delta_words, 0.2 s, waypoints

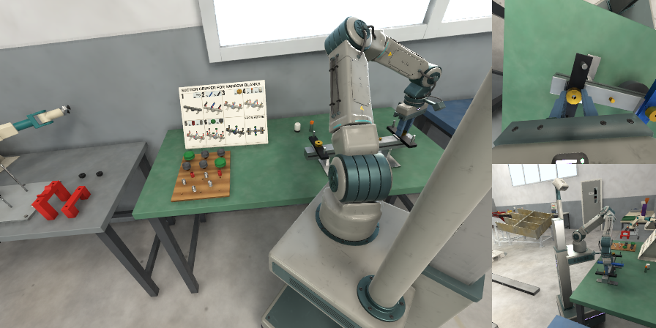R 577 535 791, 0 100 0, -91 0 -42, 27. Base. Camera 1451, -6 63 77, 100 9 0

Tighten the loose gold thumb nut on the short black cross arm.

R right 1 near 2 cw 9 close 27 B500500500
